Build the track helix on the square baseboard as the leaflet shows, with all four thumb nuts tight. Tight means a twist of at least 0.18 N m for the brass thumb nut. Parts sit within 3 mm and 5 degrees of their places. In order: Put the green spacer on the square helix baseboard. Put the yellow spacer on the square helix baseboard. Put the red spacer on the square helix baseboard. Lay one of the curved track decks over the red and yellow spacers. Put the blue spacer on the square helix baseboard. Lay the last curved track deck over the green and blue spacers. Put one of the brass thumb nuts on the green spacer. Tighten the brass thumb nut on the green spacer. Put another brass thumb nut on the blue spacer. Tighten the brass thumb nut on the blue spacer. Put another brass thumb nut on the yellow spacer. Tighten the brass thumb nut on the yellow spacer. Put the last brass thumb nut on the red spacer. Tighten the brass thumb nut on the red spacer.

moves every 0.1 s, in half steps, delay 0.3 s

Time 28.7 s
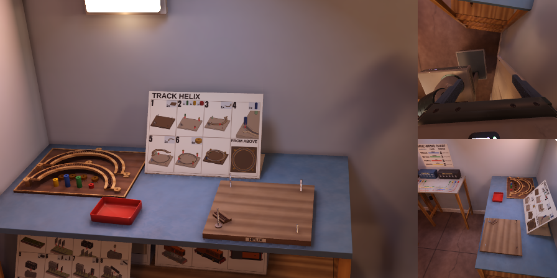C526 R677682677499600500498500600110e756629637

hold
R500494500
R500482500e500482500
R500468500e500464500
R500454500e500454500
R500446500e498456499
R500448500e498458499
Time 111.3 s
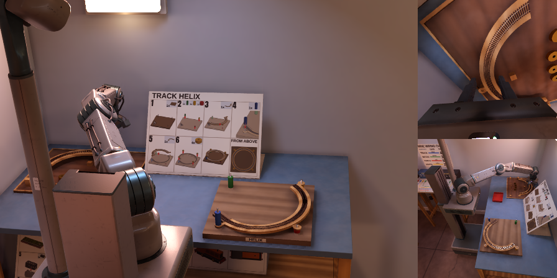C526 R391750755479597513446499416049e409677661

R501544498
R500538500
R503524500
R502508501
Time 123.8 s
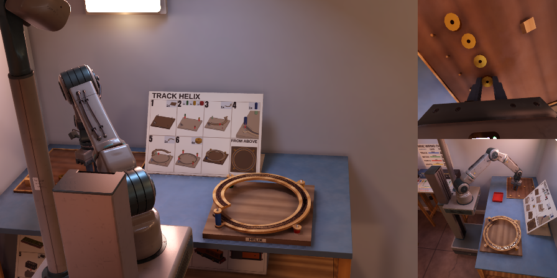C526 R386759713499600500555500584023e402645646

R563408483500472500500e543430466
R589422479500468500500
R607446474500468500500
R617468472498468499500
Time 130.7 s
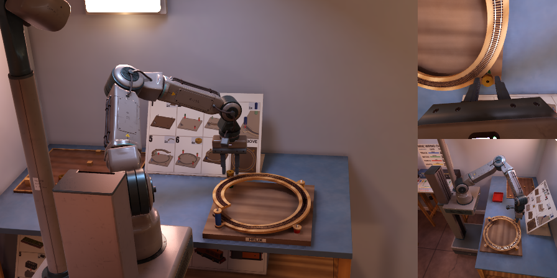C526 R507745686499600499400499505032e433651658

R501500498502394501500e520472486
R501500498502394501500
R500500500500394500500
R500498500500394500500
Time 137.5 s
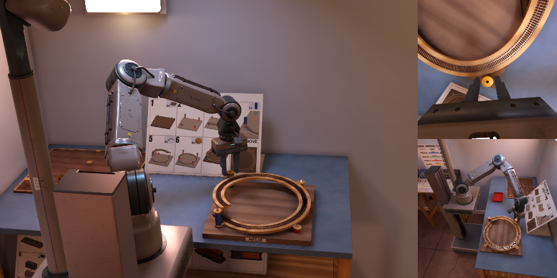C526 R507745686500600499417500444032e435646656

R501500498502394501500
R500500500500394500500
R500498500500394500500
R500500500500394500500
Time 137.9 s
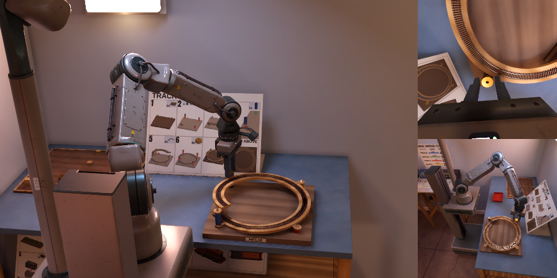C526 R507745686500600500481500402032e440640653

R500500500500396500500e526480483
R500500500500396500500
R498500499500394500500
R500498500500394500500
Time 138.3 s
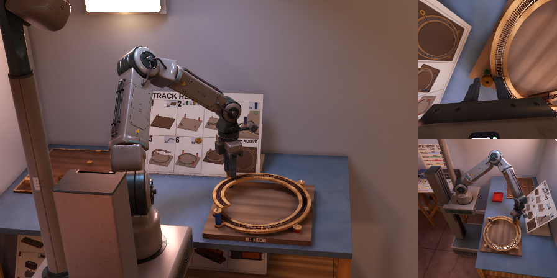C526 R507745686501600500556500417032e446635648

R500498500500394500500e531484482
R500500500499394502500
R499500502500394500500
R500500500500396500500
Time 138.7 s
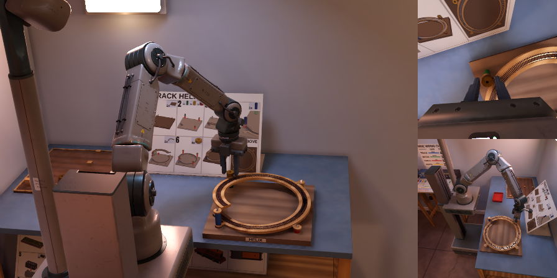C526 R507745686501600501598500481032e453630644

R498500499500396500500e530488481
R500500500502394501500
R500500500502394501500
R501498498500394500500
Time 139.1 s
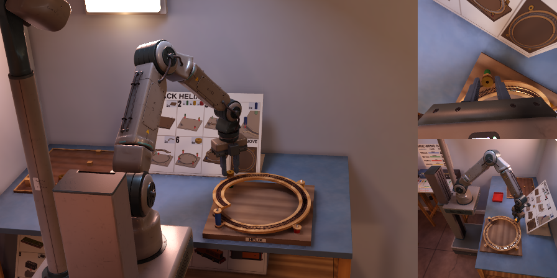C526 R507745686500600501583499555032e460627640

R500498500500402500500e525496487
R499500502500438500500
hold
hold
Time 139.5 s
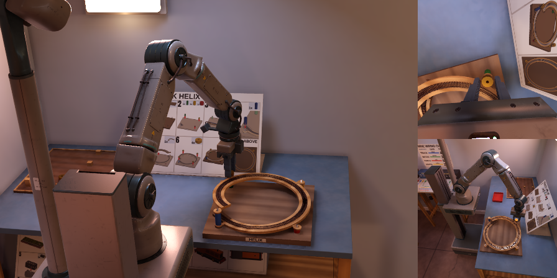C526 R507744686500600501521499598032e467626636

R500500500500500500486
hold
hold
hold
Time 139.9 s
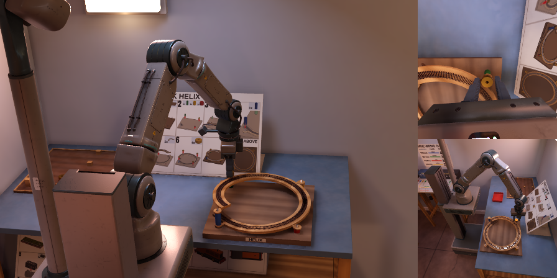C526 R507745686500600500511500599023e468626636

R500500500500508500500
R500500500500544500500
R500500500500584500500
R500500500500602500500
R500500500500606500500
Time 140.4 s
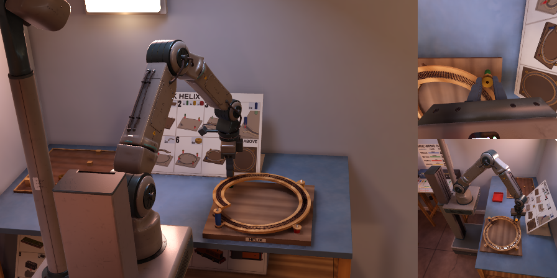C526 R507745686500600500517500599023e467626636

R500500500500606500500e462512523
R500500500498606499500
R500500500498606499500
R500500500498606499500
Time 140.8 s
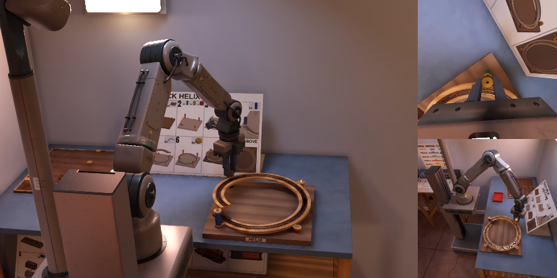C526 R507745686500600501579500561023e460627640

R500500500500604500500
R500500500500604500500e465518522
R500500500498606499500
R500500500498606499500
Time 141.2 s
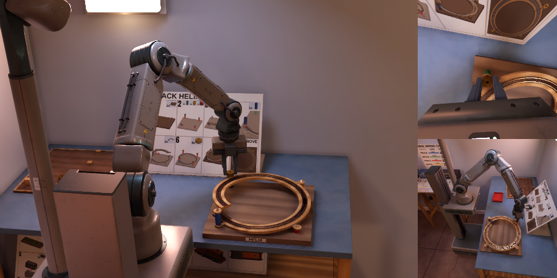C526 R507745686500600500599500487023e453631644

R500500500500606500500
R500500500498606499500e466526521
R500500500498606499500
R500500500498606499500
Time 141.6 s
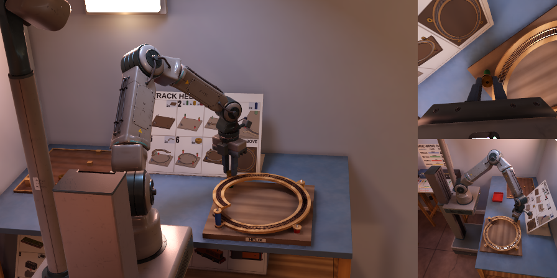C526 R507745686500600500561500421023e446635649

R500500500498604499500e470528519
R500500500498604499500
R500500500498606499500e471532518
R500500500500606500500
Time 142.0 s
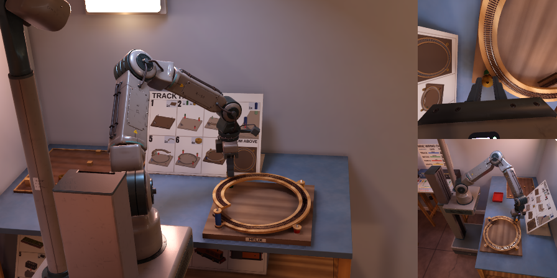C526 R507745686500600500487500401023e440641653

R500500500500606500500
R500500500498606499500e476532516
R499500502498606499500
R499500502498598499500
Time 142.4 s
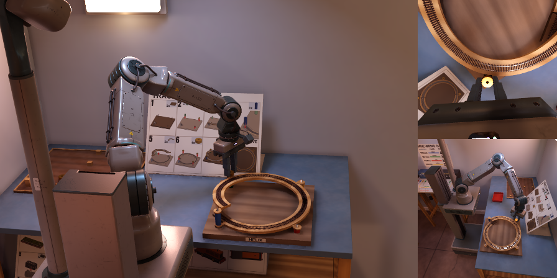C526 R507745686500600499421499439023e435647656

R499498502501562498500
R502498501501524498500
hold
hold
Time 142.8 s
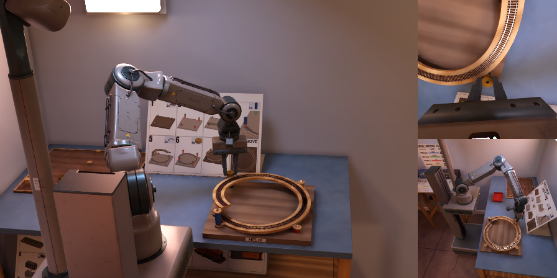C526 R507745686499600499400499507023e432652658

R502498501500498500515
R502498501500498500509
R500500500
hold
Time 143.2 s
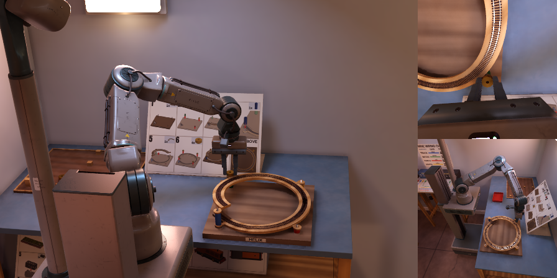C526 R507745686499600499401499512023e432652658

R498500499500492500500
R500500500500454500500e503492497
R501500498500412500500
R501500498500390500500
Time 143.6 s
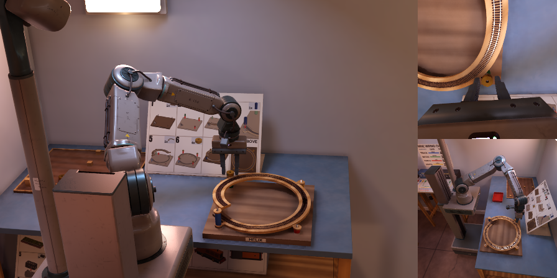C526 R507745686499600500401500511032e432652658

R501500498500386500500e517470486
R500500500500388500500
R499500502500388500500
R500500500502386501500e526470483
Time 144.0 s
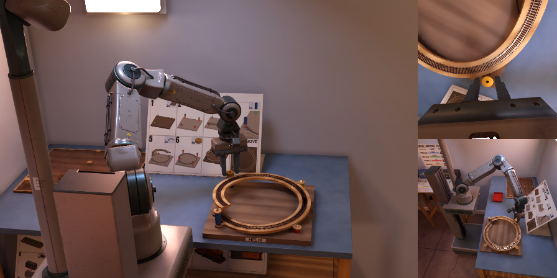C526 R507745686500600499414500449032e435646656

R501500498500386500500
R500500500500388500500
R500498500499388502500
R501498498499388502500e530476481
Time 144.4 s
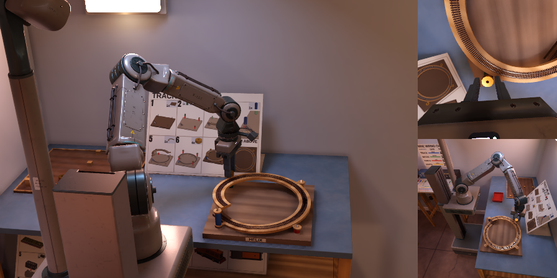C526 R507745686501600500481500402032e440640652

R500500500500388500500
R499500502502386501500
R500500500502386501500
R501500498500388500500e531482479
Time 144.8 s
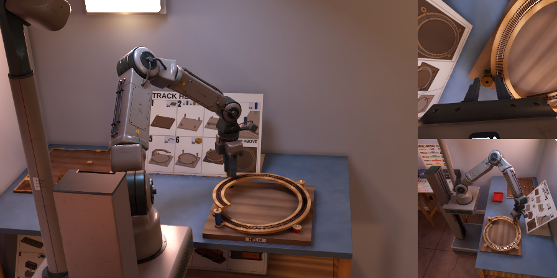C526 R507745686501600500559499420032e447634648

R500500500500388500500
R499500502500388500500
R500498500500388500500
R500500500500386500500e533488481
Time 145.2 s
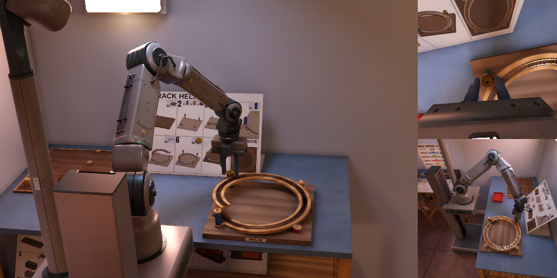C526 R507745686500600500600500491032e455630643

R498500499500386500500
R498500499500388500500
R500498500500388503500e533492481
R500500500500388503500
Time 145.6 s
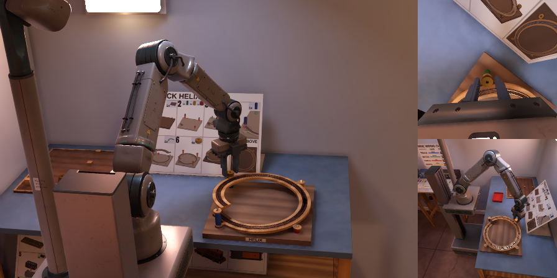C526 R507745686500600501573499568032e462627639

R500500500500388500500
R500500500500388500500
R500500500502396501500
R500500500502434501500
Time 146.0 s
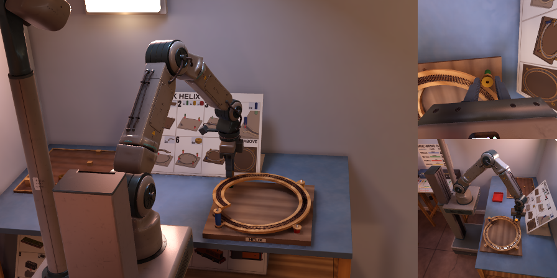C526 R507745686499600500499500600032e470626635

R500500500500476500500
hold
R500500500500500500486
hold
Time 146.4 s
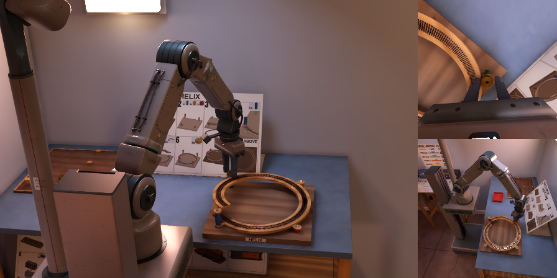C526 R507745686499600500442500581032e475625632

hold
hold
R500500500500508500500
R500500500500548500500e480500511
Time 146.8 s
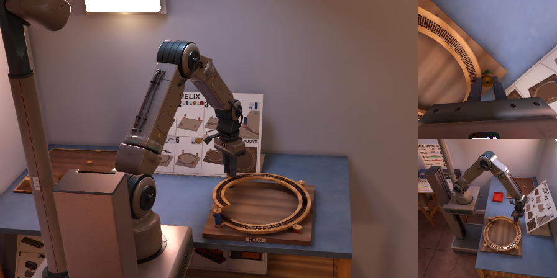C526 R507745686499600500441500581023e475625632

R500500500500590500500
R500500500500608500500
R500500500498612499500
R500500500498614499500
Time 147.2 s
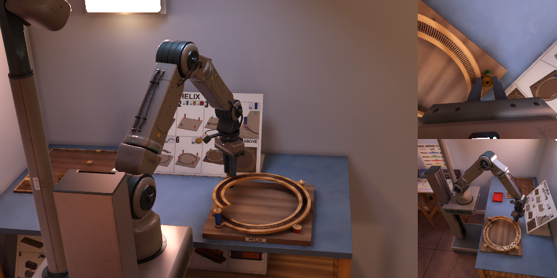C526 R507745686499600500462500593023e472625634

R500500500498614499500e459508523
R500500500498612499500
R500500500498612499500
R500500500498612499500
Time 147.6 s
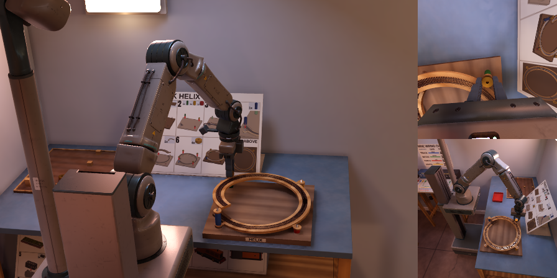C526 R507745686499600501543500590023e464627638

R500500500498612499500e459514526
R500498500498612499500
R500498500498612499500
R500498500498614499500e462522523
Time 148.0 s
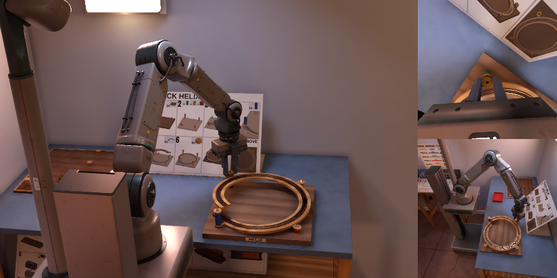C526 R507745686500600501596500529023e457629642

R500498500500614497500
R500498500500612497500
R500498500500612500500e463526524
R500498500500612500500
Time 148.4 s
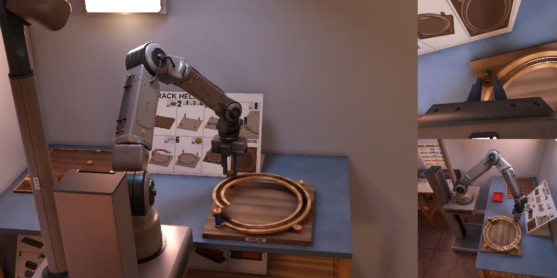C526 R507745686500600500585500448023e449633647

R500498500498612499500
R500498500498614499500
R500498500498614499500e469532521
R500498500500612500500
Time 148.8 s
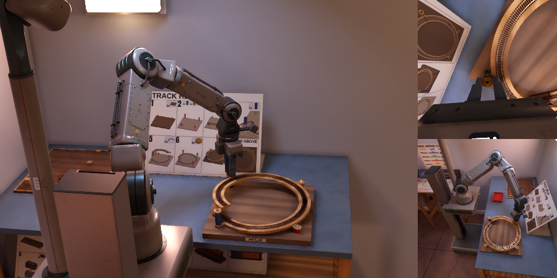C526 R507745686500600500519500402023e442639652

R500498500500612500500
R500498500500614500500e474534517
R500498500498614499500
R500498500498612499500
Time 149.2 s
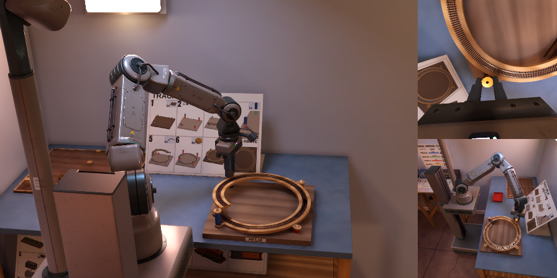C526 R507745686500600500439500420023e436645655

R500498500500604500500e482528511
R500498500500566500500
R500498500500526500500
hold
